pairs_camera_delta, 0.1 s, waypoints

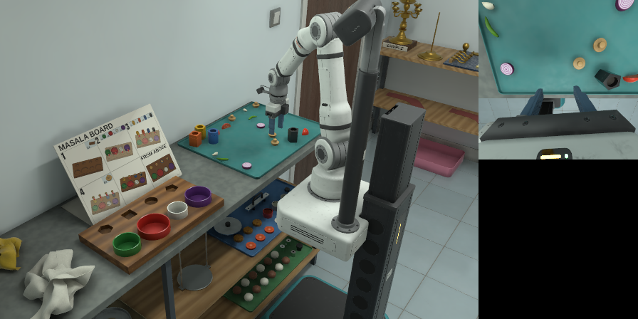R 151 -128 1988, -1 86 51, 55 -42 72, 60. Base. Camera 1043, 1 -86 -52

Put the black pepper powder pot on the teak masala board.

position x=+42 y=-26 z=+46 rotation rx=+0.5 ry=+3.0 rz=+1.4 | base forward=+0 left=+0 turn_left=+0.0
